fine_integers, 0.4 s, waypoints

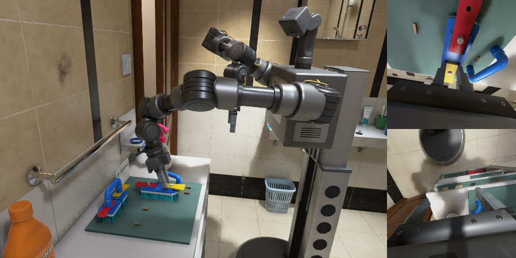R 314 43 247, 0 0 -100, 0 100 0, 110. L 558 233 69, -30 3 -95, -9 -100 0, 26. Base. Camera 415 1064 568, 5 -95 -32, -100 -7 3
31395,4261,24690,6,31415,-9,11000,55820,23344,6861,-30869,1433,4830,2562,0,0,0

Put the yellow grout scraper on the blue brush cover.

31403,4235,24689,7,31415,-5,11000,55839,23359,6578,-30863,1437,4819,3962,-11,0,-2
